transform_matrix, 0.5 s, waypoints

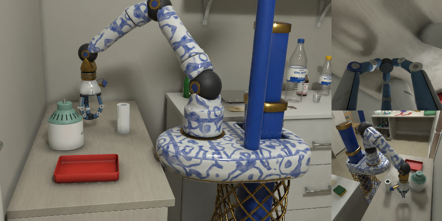R 454 -271 845, 0 0 -100, -29 96 0, 26, tips 0 -22 146, 18 10 146, -18 10 146. Camera 434 1185 1310, -19 -94 -29, -98 19 3
matrix: -0.957 -0.291 -0.002 0.454 -0.291 0.957 0.001 -0.271 0.002 0.001 -1.000 0.845; gripper: 0.026; thumb: 0.000 -0.022 0.146; index: 0.018 0.010 0.146; middle: -0.018 0.010 0.146

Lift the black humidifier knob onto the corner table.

matrix: -0.979 -0.203 0.000 0.453 -0.203 0.979 -0.007 -0.274 0.002 -0.007 -1.000 0.796; gripper: 0.011; thumb: 0.000 -0.010 0.141; index: 0.002 0.000 0.138; middle: -0.005 0.001 0.139
